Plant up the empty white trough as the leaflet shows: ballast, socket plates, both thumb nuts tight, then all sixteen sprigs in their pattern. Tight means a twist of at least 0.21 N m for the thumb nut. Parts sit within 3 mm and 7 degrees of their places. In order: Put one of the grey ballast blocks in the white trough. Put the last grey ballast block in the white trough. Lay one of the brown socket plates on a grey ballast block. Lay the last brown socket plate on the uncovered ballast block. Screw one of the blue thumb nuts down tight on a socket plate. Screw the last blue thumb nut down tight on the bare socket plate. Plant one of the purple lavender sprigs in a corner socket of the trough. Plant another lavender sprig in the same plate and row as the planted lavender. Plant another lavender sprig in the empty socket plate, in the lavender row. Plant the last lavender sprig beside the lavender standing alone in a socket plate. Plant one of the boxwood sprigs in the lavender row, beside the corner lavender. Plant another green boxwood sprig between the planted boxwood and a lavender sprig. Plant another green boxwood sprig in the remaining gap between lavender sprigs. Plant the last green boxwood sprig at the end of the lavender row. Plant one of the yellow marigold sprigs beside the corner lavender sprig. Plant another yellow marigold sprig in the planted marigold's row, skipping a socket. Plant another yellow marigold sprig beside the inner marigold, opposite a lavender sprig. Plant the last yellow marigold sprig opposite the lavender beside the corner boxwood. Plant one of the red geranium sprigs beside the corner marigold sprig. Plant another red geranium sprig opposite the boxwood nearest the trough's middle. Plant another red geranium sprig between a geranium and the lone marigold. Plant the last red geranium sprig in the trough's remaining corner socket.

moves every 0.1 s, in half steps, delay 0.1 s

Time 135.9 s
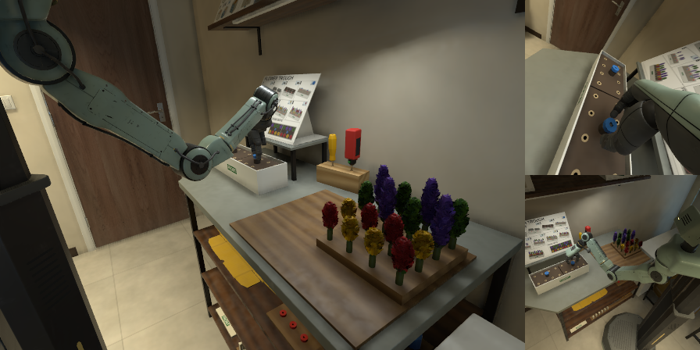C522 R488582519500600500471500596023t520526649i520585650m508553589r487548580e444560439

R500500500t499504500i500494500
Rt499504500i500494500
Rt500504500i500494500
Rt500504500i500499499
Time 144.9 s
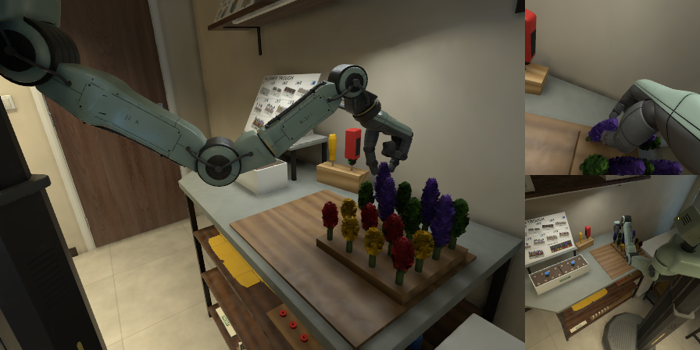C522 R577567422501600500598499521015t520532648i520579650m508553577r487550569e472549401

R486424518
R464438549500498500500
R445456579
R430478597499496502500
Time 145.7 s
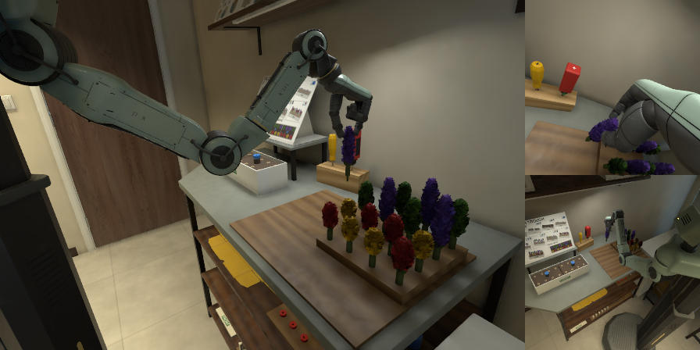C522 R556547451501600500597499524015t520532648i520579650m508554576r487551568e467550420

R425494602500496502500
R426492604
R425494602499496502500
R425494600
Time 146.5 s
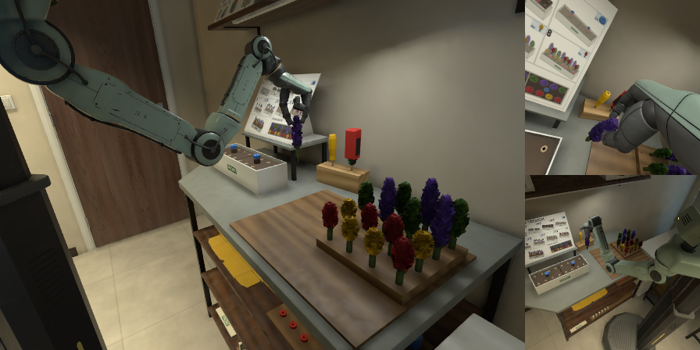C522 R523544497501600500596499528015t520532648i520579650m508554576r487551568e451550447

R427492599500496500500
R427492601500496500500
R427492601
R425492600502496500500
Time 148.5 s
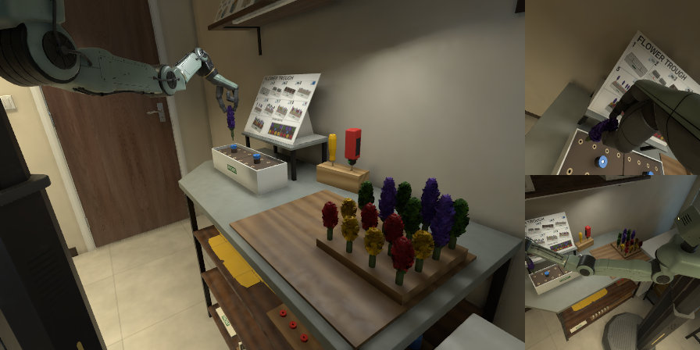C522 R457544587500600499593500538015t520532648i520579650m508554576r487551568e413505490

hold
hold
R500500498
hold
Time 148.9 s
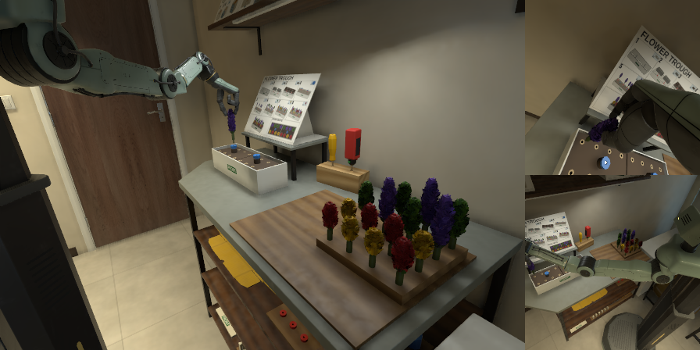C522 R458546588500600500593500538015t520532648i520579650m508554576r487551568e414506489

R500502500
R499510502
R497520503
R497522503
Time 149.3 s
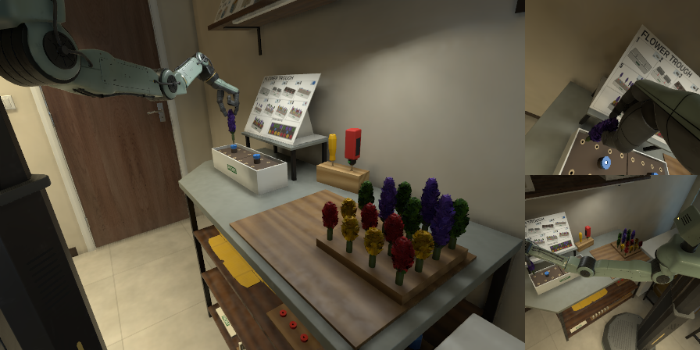C522 R458548588500600500593500538015t520532648i520579650m508554576r487551568e413507489

R499520502
R500520500
R501518498
hold
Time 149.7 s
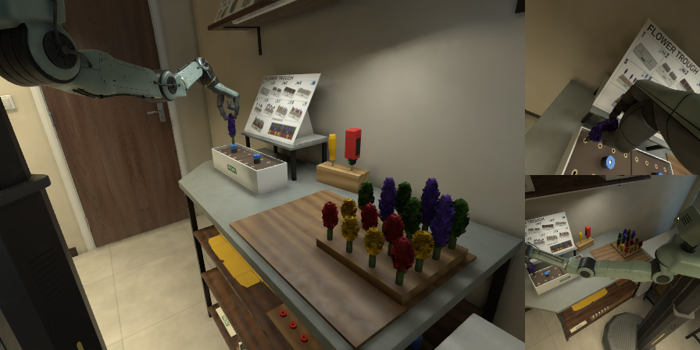C522 R457552588500600500593500538015t520532648i520579650m508554576r487551568e413508489

R500502500
hold
hold
R500508500
R500518500
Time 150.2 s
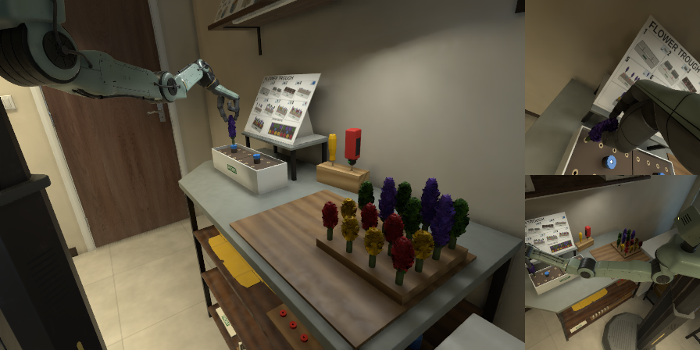C522 R457554588500600500593500538015t520532648i520579650m508554576r487551568e413509489

R500520500
R500514500
hold
hold
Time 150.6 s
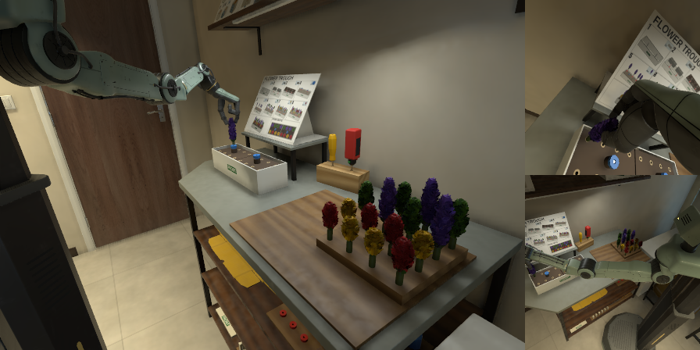C522 R457557588500600500593500538015t520532648i520579650m508554576r487551568e413510489

R500502500t501506499i501494499
Rt499500500i500499500
R500500500t500499500i500501500
hold
Rt500499500i500501500
R500496500i500501500
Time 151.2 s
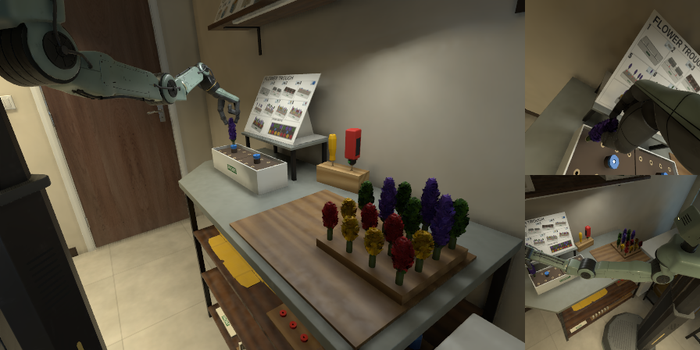C522 R457557588500600500593500538018t519530648i520581650m508554576r487551568e413510489

R500472500t500495500i499505500m500500501r500500501
R501450498t500492500i499509500m500499506r500498506
R510454483m500500507r500499506
R521472466i500505500m500500507r500499507
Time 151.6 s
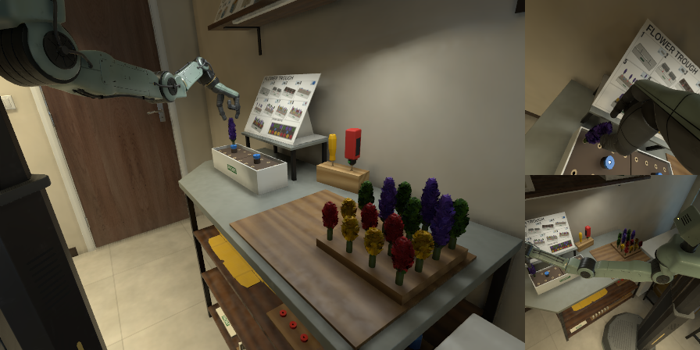C522 R458550587500600501593500538027t519524649i519588650m508553580r487549571e413509489

R527482459m500500507r500499506
R530484454498498500500m500499506r500499505
R536490442
R541498431498498500500
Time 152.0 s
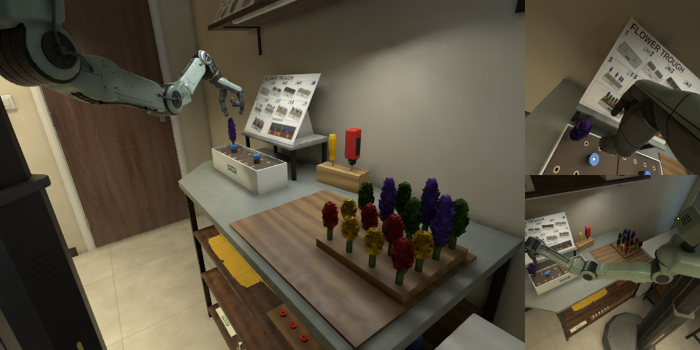C522 R465545576500600501592499539031t519521648i519591650m508552589r487548579e418523484

R549502421
R559504408498498500500
R564508399
R566510396498498500500
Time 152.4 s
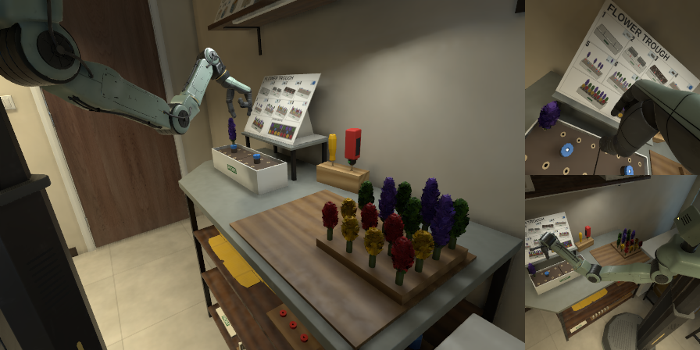C522 R475546559500600501592499540031t519521648i519591650m508552589r487548579e423534477

R566510394498498500500
R566510394498496500500
R566510394
R566512394
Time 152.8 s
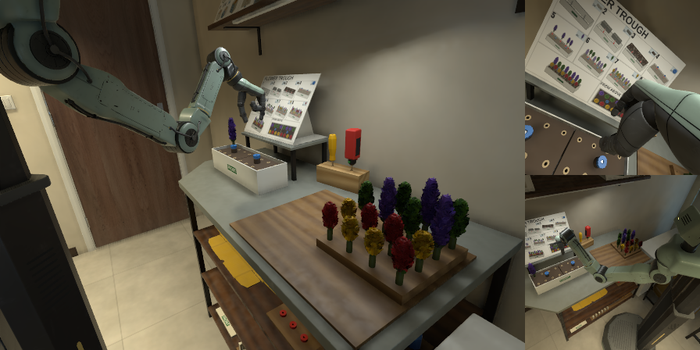C522 R491548533501600501590499543031t519521648i519591650m508552589r487548579e433549461

R566512394497498503500
R566510396499496502500
R566508396
R564510397498498500500
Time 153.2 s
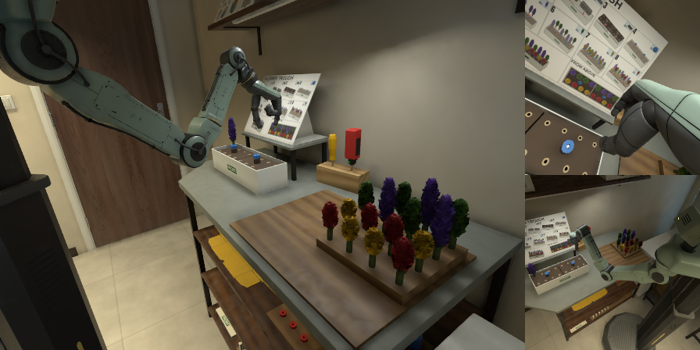C522 R506550509500600501590500544031t519521648i519591650m508552589r487548579e442556447

R564510397
R564510397498498500500
R564508397
R564510397500498500500
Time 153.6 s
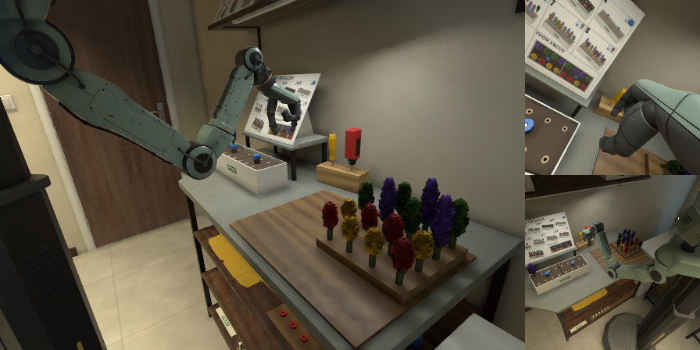C522 R520552486500600500589500546031t519521648i519591650m508552589r487548579e450559434

R562508397500496500500
R562508397
R564510397498498500500
R564510397
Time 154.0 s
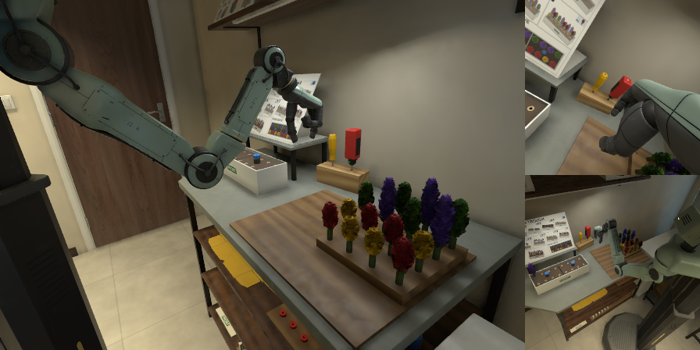C522 R534554462499600500588501548031t519521648i519591650m508552589r487548579e457560420

R564508397500498498500
R564508397
R562508397500498500500
R562508397500498500500
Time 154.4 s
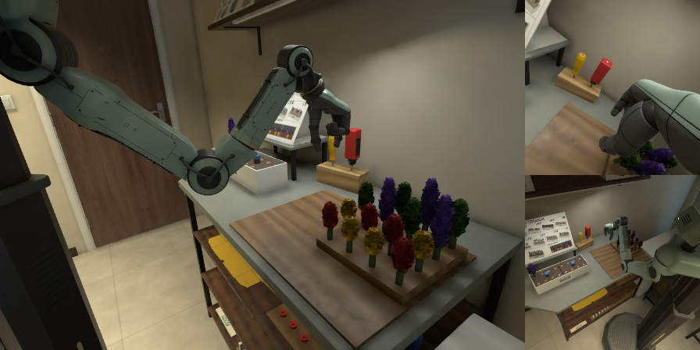C522 R547556442500600500587501550031t519521648i519591650m508552589r487548579e462559410

R564508397500498498500
R564508397500498498500
R563510399500498498500
R559508402500498498500
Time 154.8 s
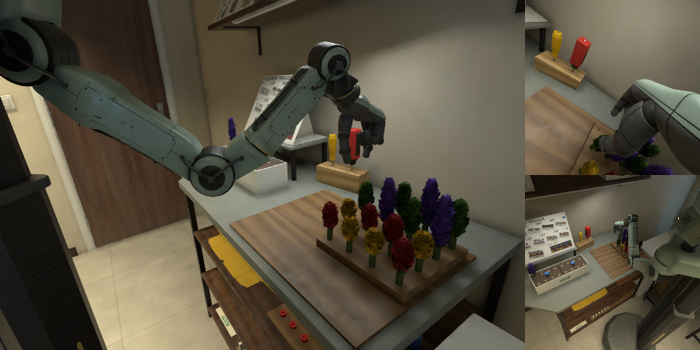C522 R561558419499600500586501551031t519521648i519591650m508552589r487548579e469554397

R552506414500498498500
R540504433
R527504457500500498500
R510502483
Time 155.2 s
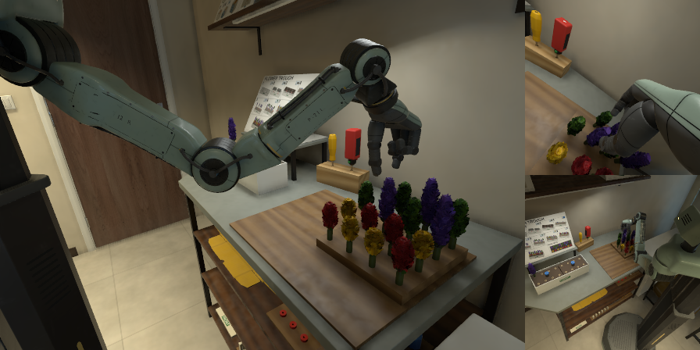C522 R572560400500600500585500553031t519521648i519591650m508552589r487548579e475546385

R501500498
hold
hold
R498518500t500503500i500497500
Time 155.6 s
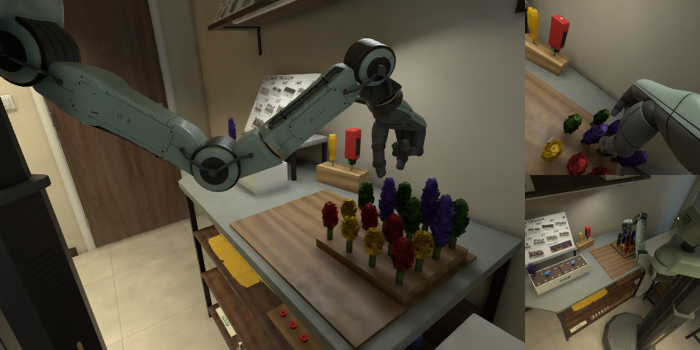C522 R572560400500600500585500553031t519521648i519591650m508552589r487548579e475546385

R498534500500498500500t500505500i500495500
R497542503t500505500i500495500
R499538502t500504500i500495500
R498528500t500504500i500494500
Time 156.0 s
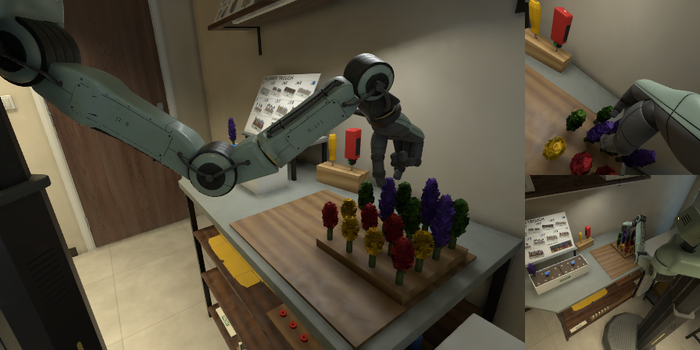C522 R572567400500600500584500554024t519526649i520586650m508552589r487548579e473549385

R500516500i501494500
R500508500t500504500i501494500
Rt500504500i501494500
Rt500500499i500498500
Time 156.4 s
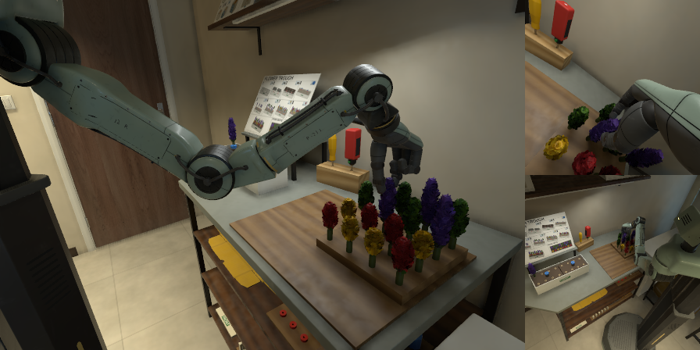C522 R572571400500600500585500553017t520530649i521580650m508552589r487548579e472551386

Rt500505499i500494498m500500499r500500499
Rt501510498i501490497m500500496r500500496
Rt501513498i502488497
R500496500m500500496r500500496
R500474500501500498500t501513497i502488497m500500496r500500497
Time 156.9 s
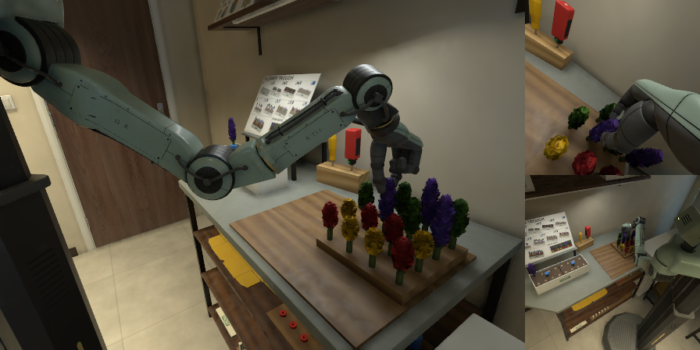C522 R572570400500600500585500553016t520531649i521578650m508552585r487548575e472550386

R498450500501500494500m500500496r500500497
R498432499500500492500m500500496r500501497
R498420500501500494500
R497402505501500496500m500500496r500501497
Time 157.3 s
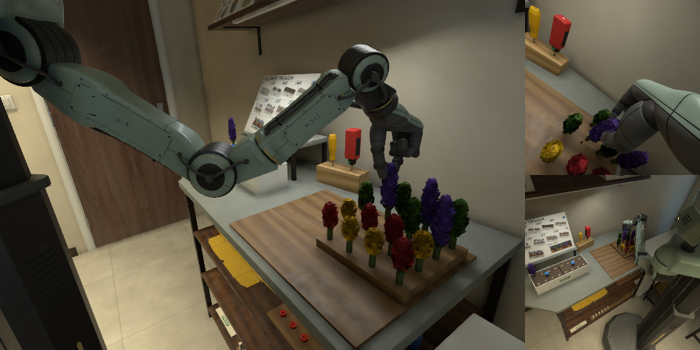C522 R572556400505600500584495553015t520531648i521578650m508552580r487549571e474547385

R494390510501500496500
R487384522501500494500m500501497r500501497
R476388537500500492500
R462402556502500491500
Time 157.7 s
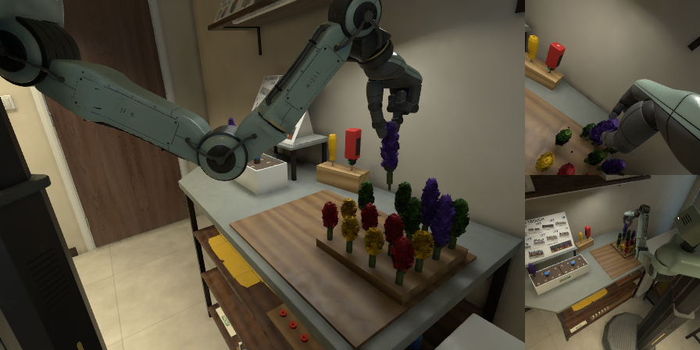C522 R569531405511599501584490553016t520531648i521578650m508553576r487550568e480539387

R451420573502500491500m500501499r500501499
R444446587504500493500
R439468599504500493500
R436490603505498495500
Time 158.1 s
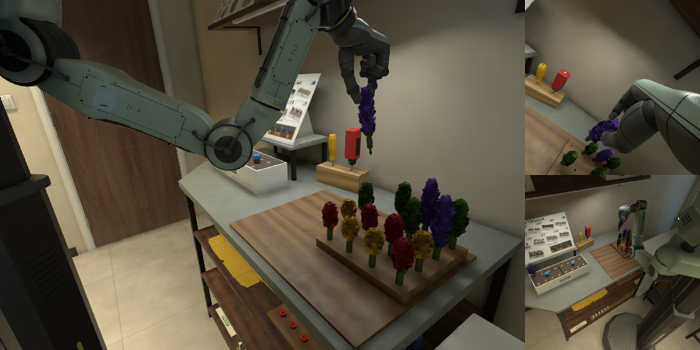C522 R557518424518598503583483553016t519531648i521578650m508554575r487551567e479540398

R436506603505498497500
R436514603506500499500
R436518603506500499500
R436518601506498499500
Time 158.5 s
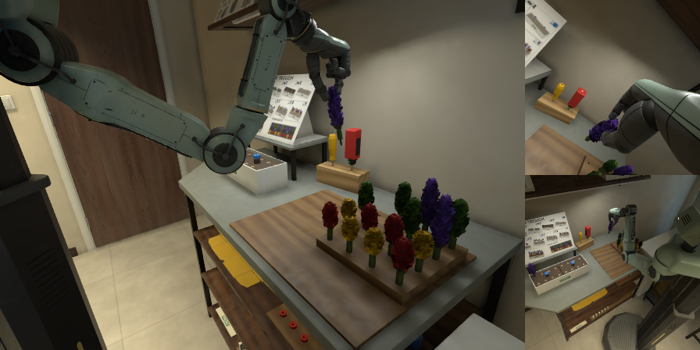C522 R543520447521597508583478552016t519531648i521578650m508554575r487551567e472547413

R436518601506498501500
R436518603505500503500
R438516603503500505500
R438516603502498508500
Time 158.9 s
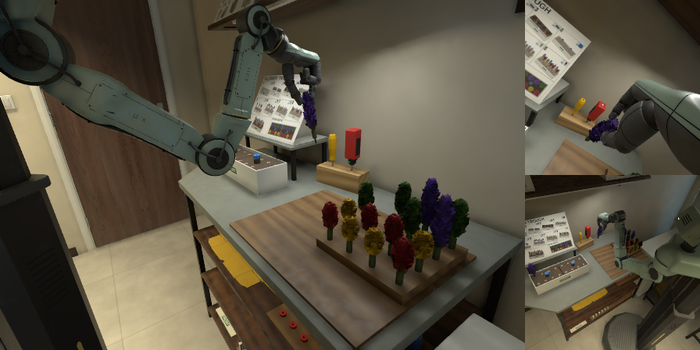C522 R529524470520597511583477551016t519531648i521578650m508554575r487551567e462552427

R437516601502498508500
R437518601501498506500
R438516603501498506500
R438516603499500506500
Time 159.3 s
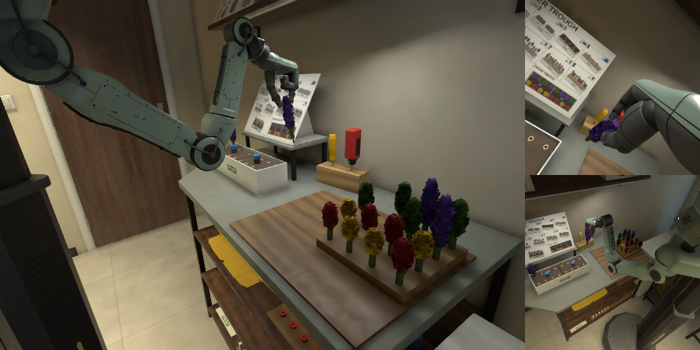C522 R517527491515598512583481552016t519531648i521578650m508554575r487551567e455553438

R438516603499500506500
R438516603498500509500
R438516603496500509500
R438518603496498507500
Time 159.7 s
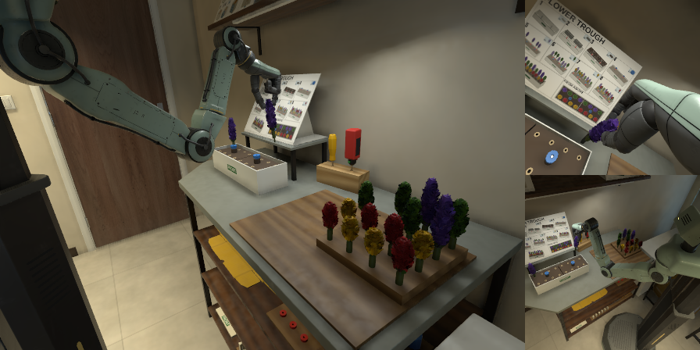C522 R501532517508599510585488552016t519531648i521578650m508554575r487551567e443550454

R438518603497498505500
R437520601497500505500
R437522601497500505500
R440530596497500503500
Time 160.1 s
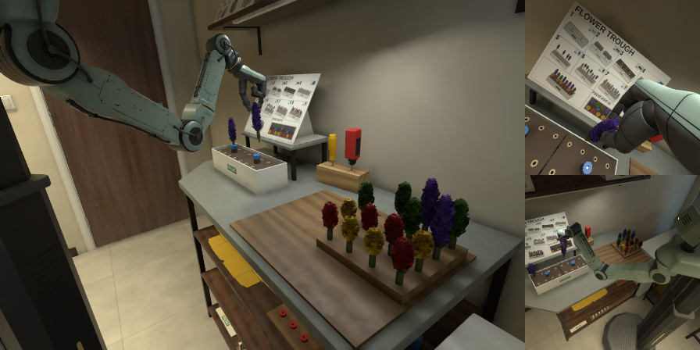C522 R486536540503600506585494553016t519531648i521578650m508554575r487551567e433544465

R448536586497500503500
R466542557495500503500t502512498
R486540528493500504500
R498526509
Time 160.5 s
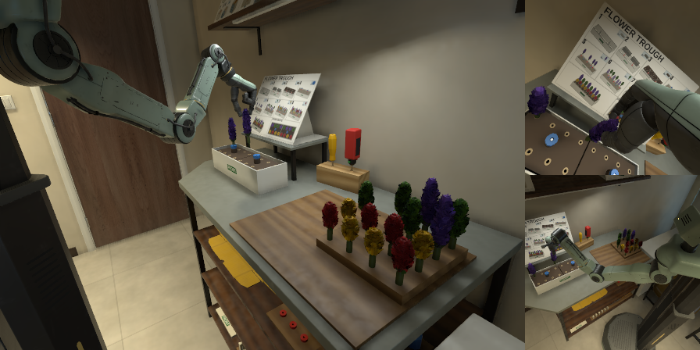C522 R478544553501600501585499553016t520531649i521578650m508554575r487551567e428541470

R502508500500500502500
hold
hold
R500510500
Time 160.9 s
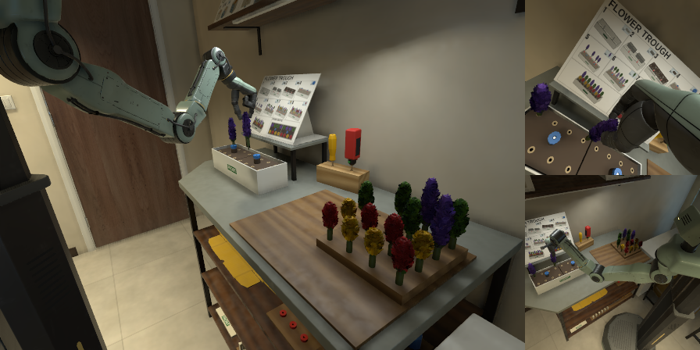C522 R478546553500600500585500553016t520531649i521578650m508554575r487551567e427541471

R502520501
R502522501
R500518500
R500518498
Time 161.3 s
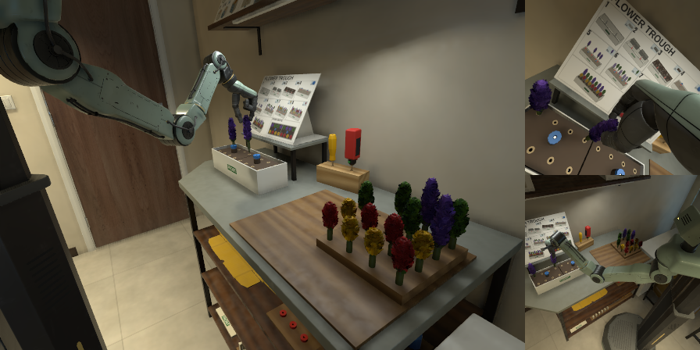C522 R479550554500600500585500553016t520531649i521578650m508554575r487551567e427542470

R500516500
R500510500
hold
hold
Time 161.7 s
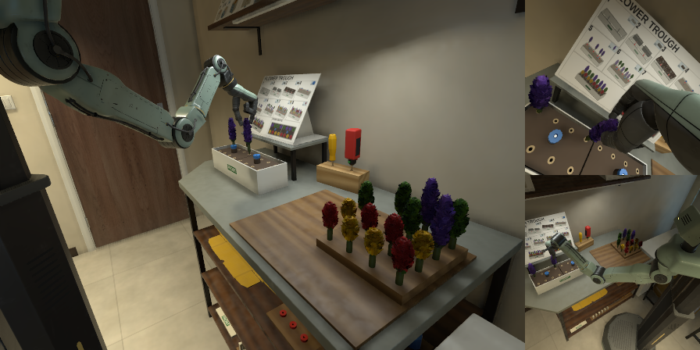C522 R479553553500600500585500553016t520531649i521578650m508554575r487551567e427544468

hold
R500510500
R500520500
R500520500
R500512500
